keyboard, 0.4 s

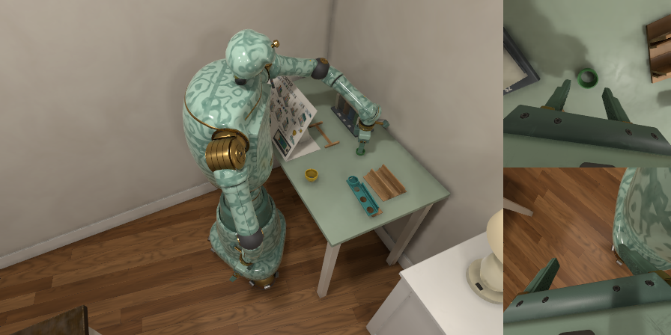R -187 1476 610, -41 91 3, 39 15 91, 110. L 425 1142 1056, -1 100 0, -25 0 -97, 60. Base. Camera 1956, -6 77 64, 100 8 0

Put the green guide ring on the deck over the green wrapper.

L> d1 f3 s1
